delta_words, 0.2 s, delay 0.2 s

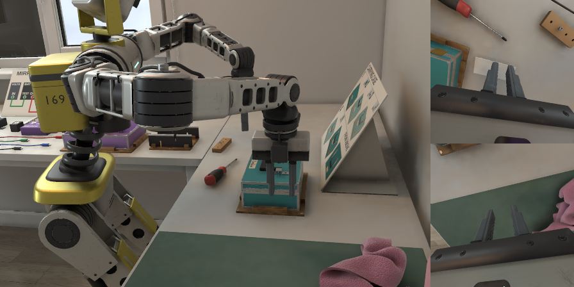R 111 420 849, 0 100 0, 98 0 -22, 30. L 64 435 1331, 0 100 0, 6 0 100, 16. Base. Camera 552, -2 34 94, 100 6 0

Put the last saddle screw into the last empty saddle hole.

R right 0 tipaway 0 L left 55 down 33 away 88 ccw 4 tipleft 1 B500500500
